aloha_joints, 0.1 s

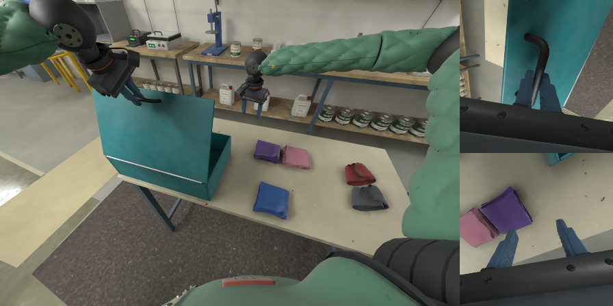R joints 109 50 -113 110 -81 79 -82, 736 -244 223, 0 0 -100, 67 75 0, 60. L joints 102 56 -84 128 90 -82 -46, 646 163 386, 34 -20 -92, -80 46 -39, 12. Torso joints 687. Base. Head -12 46. Camera 135 -17 629, 68 -14 -72, -21 -98 0
[1.787, 0.970, -1.459, 2.231, 1.564, -1.424, -0.806, 0.11, 1.904, 0.866, -1.968, 1.912, -1.414, 1.370, -1.425, 0.55, 0.687, 0.000, 0.000, 0.000, -0.209, 0.803]

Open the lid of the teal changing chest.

[1.795, 0.994, -1.449, 2.255, 1.601, -1.450, -0.796, 0.07, 1.904, 0.866, -1.967, 1.911, -1.414, 1.371, -1.425, 0.55, 0.686, 0.000, 0.000, 0.000, -0.208, 0.803]
